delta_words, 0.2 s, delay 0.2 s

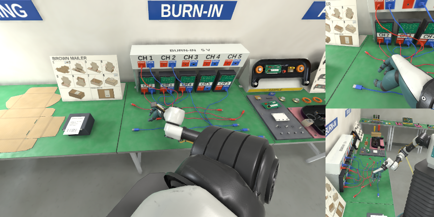R -64 600 446, -61 79 -1, 6 6 100, 13, tips 15 27 124, 15 66 125, 6 44 74, -10 40 66, -22 40 59. Base. Head -49 49. Camera 688, 1 76 65, 100 -1 0

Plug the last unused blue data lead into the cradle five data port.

R left 50 down 19 near 31 tipaway 2 ccw 5 tipleft 2 close 1t500500500i500500500m500500500r500500500l500500500 B500500500
